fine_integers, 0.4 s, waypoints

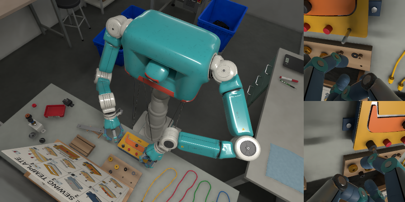R 424 -57 939, 36 37 -85, 55 65 52, 0, tips 0 24 85, 20 0 123, 0 30 123, -21 0 123. L 446 141 950, 39 -28 -88, -59 65 -47, 0, tips 0 -23 85, 20 0 123, 0 -18 123, -20 0 123. Base. Camera 680 231 1855, -51 -22 -83, -49 87 8
42358,-5723,93922,9890,26510,7223,0,0,2361,8464,2002,0,12315,0,2954,12293,-2055,0,12329,44611,14057,94966,-10466,26130,-6102,0,0,-2332,8549,2004,0,12338,0,-1831,12314,-1956,0,12280,0,0,0

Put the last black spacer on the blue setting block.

42984,-14307,92543,4379,29455,6572,0,0,2370,8464,2028,0,12331,0,2897,12286,-2051,0,12346,49008,7706,93626,-14402,21824,-6019,0,0,-2336,8485,1994,0,12341,0,-1857,12298,-1935,0,12270,0,0,-1
